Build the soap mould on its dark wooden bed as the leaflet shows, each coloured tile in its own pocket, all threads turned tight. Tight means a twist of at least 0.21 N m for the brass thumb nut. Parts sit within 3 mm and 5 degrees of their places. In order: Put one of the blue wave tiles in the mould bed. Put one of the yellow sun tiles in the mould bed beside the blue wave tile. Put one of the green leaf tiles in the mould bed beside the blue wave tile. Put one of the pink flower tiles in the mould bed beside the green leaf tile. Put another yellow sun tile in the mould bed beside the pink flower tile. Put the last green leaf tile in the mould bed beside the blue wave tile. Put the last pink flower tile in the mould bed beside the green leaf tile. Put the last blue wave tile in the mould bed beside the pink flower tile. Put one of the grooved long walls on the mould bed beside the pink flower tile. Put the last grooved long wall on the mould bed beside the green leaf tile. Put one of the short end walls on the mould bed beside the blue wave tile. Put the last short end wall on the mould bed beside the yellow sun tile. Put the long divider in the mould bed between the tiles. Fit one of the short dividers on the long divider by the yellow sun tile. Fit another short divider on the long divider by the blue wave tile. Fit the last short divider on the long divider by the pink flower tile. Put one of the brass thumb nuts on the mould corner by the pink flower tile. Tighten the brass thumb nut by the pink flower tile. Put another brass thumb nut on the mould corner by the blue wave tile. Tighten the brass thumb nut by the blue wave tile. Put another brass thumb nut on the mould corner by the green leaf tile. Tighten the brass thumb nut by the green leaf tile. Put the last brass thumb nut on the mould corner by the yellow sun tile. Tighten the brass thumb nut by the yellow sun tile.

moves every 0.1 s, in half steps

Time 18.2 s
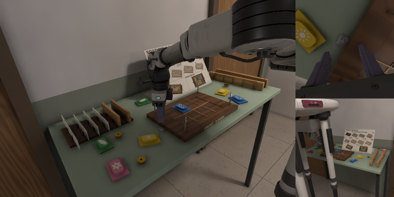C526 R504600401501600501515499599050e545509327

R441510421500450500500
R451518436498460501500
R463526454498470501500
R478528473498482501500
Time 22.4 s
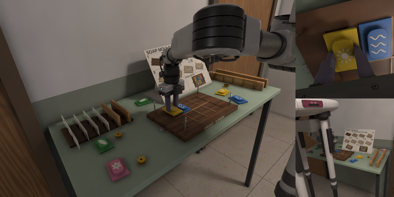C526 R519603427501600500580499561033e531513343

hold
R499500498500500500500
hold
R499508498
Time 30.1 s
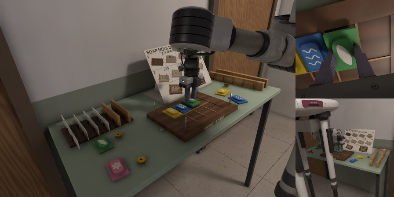C526 R543603444501600501580499560033e522513362

hold
hold
R498506501
R498514501
R499518503
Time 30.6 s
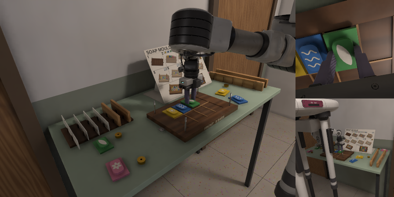C526 R542605444501600501580499560033e522514362

R501514502
R500508500
R500502500
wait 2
R500500500500500500511
hold
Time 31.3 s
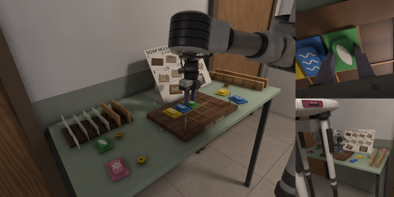C526 R543607445501600501580499560033e521515363

hold
hold
hold
hold
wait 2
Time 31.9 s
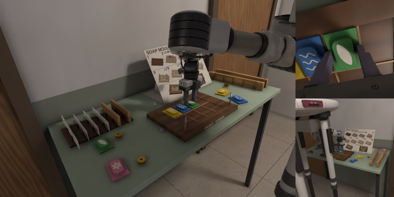C526 R542607445501600501580499560044e521515363

R500484500
R501464502
R508432510500502500500
R517410523502506499506e508474502
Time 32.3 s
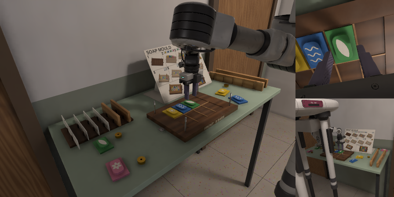C526 R543599445501600501580499560044e523511362

R535410547502514499500e496482530
R551428572501520502500e484486575
R564458592501526502500e472514611
R570482603501528502500e470532628
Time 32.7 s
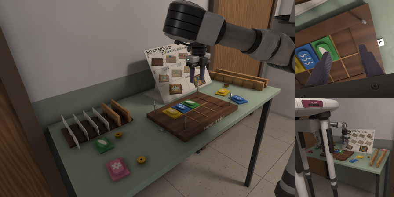C526 R554584462500600502589499546050e520509375

R572496606503528501500
R574498605503530501500
R574498605503530501500
R574500605504530503500
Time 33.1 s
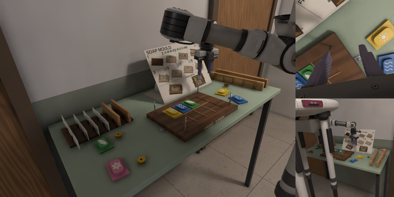C526 R570583484499600503597500526050e519512404

R572500606504528503500
R572500606504528503500
R571500605501530502500
R571500605501530502500
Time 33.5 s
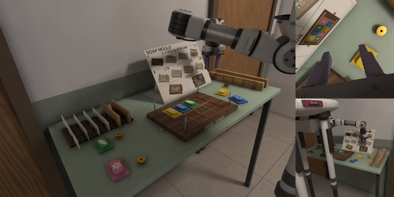C526 R585583506498600504600501505050e528514430

R567498609504532503500
R560498613505536504500
R547500618505544504500
R534500620503550505500
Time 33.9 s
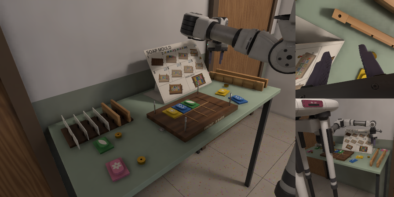C526 R597583530497600507597504476050e543517451

R515500624504558507500
R499502628504564507500
R482506626505568509500
R473516622503568510500
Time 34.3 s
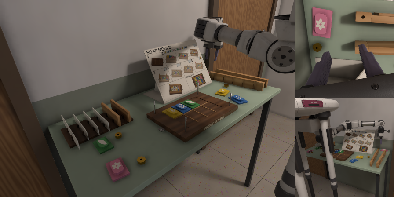C526 R597584556495599510576510436050e561523466

R471544605503560510500
R476572581504548507500
R480584552504530507500
R486580528503516505500
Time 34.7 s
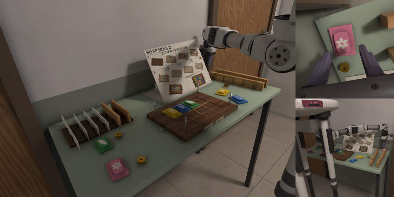C526 R593596571494599511554513417050e579533475

R492560511
R495538503
R496518502
hold
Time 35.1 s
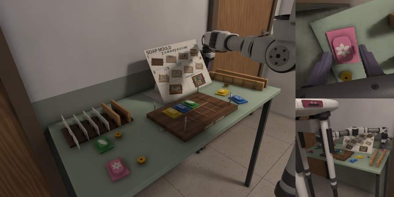C526 R592605572493599513551514415050e581538476

hold
hold
R494512501
R489524506
R491530505
